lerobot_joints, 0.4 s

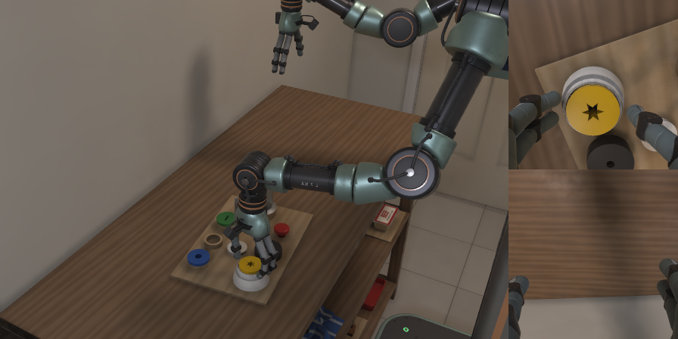R joints 48 -18 66 -13 -115 -82, 615 -86 307, 0 0 -100, 0 100 0, 126, tips 0 -75 146, 12 74 147, -12 74 147. L joints 5 34 77 30 -84 158, 432 487 60, 0 6 -100, 96 -27 -2, 67, tips 0 43 146, 12 -40 147, -12 -43 147. Torso joints 927. Base. Camera -33 1335 928, 40 -74 -54, -88 -47 0
{"right_j1.pos": 48.4, "right_j2.pos": -18.3, "right_j3.pos": 65.7, "right_j4.pos": -13.3, "right_j5.pos": -114.9, "right_j6.pos": -81.8, "right_grip.pos": 100, "right_thumb_x.pos": 0.0, "right_thumb_y.pos": -74.9, "right_thumb_z.pos": 145.6, "right_index_x.pos": 11.5, "right_index_y.pos": 73.6, "right_index_z.pos": 146.7, "right_middle_x.pos": -11.5, "right_middle_y.pos": 73.6, "right_middle_z.pos": 146.7, "left_j1.pos": 4.8, "left_j2.pos": 33.8, "left_j3.pos": 77.0, "left_j4.pos": 30.3, "left_j5.pos": -83.6, "left_j6.pos": 157.7, "left_grip.pos": 53, "left_thumb_x.pos": 0.0, "left_thumb_y.pos": 42.6, "left_thumb_z.pos": 145.7, "left_index_x.pos": 11.5, "left_index_y.pos": -39.9, "left_index_z.pos": 146.6, "left_middle_x.pos": -11.5, "left_middle_y.pos": -42.9, "left_middle_z.pos": 146.8, "t1.pos": 926.9, "forward.pos": 0.0, "left.pos": 0.0, "turn_left.pos": 0.0}

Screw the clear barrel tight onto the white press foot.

{"right_j1.pos": 48.3, "right_j2.pos": -18.4, "right_j3.pos": 65.9, "right_j4.pos": -13.4, "right_j5.pos": -114.9, "right_j6.pos": -81.8, "right_grip.pos": 100, "right_thumb_x.pos": 0.0, "right_thumb_y.pos": -74.9, "right_thumb_z.pos": 145.6, "right_index_x.pos": 11.5, "right_index_y.pos": 73.6, "right_index_z.pos": 146.8, "right_middle_x.pos": -11.5, "right_middle_y.pos": 73.6, "right_middle_z.pos": 146.8, "left_j1.pos": 2.9, "left_j2.pos": 34.9, "left_j3.pos": 82.4, "left_j4.pos": 31.5, "left_j5.pos": -86.0, "left_j6.pos": 160.1, "left_grip.pos": 59, "left_thumb_x.pos": 0.0, "left_thumb_y.pos": 46.9, "left_thumb_z.pos": 145.7, "left_index_x.pos": 11.5, "left_index_y.pos": -45.7, "left_index_z.pos": 146.6, "left_middle_x.pos": -11.5, "left_middle_y.pos": -45.1, "left_middle_z.pos": 146.8, "t1.pos": 926.9, "forward.pos": 0.0, "left.pos": 0.1, "turn_left.pos": 0.0}
